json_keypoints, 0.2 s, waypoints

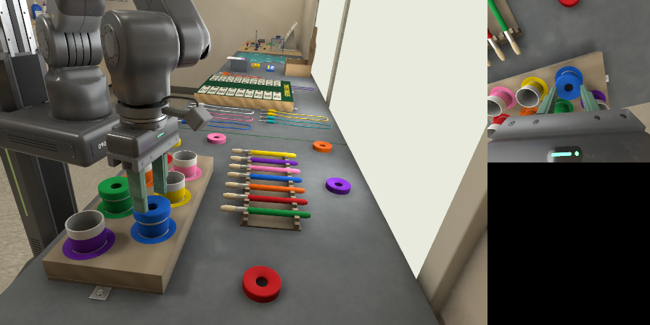R 450 -287 107, 0 0 -100, 0 -100 0, 45. Camera 693 -635 382, -23 86 -46, 95 30 7
{"arm": {"points": [449.7, -287.0, 227.2, 449.8, -254.2, 107.2, 449.9, -319.7, 107.2]}}

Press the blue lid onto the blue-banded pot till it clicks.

{"arm": {"points": [449.3, -287.4, 226.5, 449.9, -258.3, 106.6, 449.7, -315.9, 106.4]}}
